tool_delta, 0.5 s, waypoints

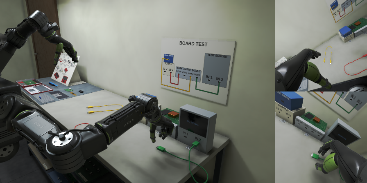R 86 445 730, -8 99 9, 77 0 64, 34, tips 15 22 125, 24 71 126, 6 71 125, -10 40 66, -22 39 59. L -362 163 990, 0 100 0, -62 0 -79, 96, tips 15 12 123, 21 -106 124, 4 -106 125, -13 -107 122, -28 -104 102. Base. Camera 521, 0 31 95, 100 0 0

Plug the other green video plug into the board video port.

R495512516502500485500t500500500i500500500m500501500r500500500l501500499 L500500500500500500500 B500500500
